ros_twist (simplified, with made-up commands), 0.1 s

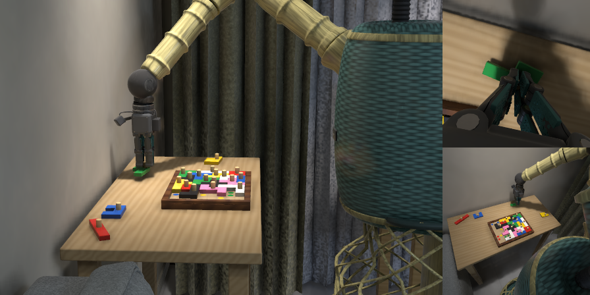R 736 -211 49, 0 0 -100, -5 -100 0, 6. Camera 407 1597 502, 5 -97 -22, -100 -5 0

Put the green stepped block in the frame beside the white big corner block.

twist: {linear: {x: -0.119, y: 0.115, z: 0.118}, angular: {x: 0.00, y: -0.01, z: 1.51}}
gripper: {position: 0.000}
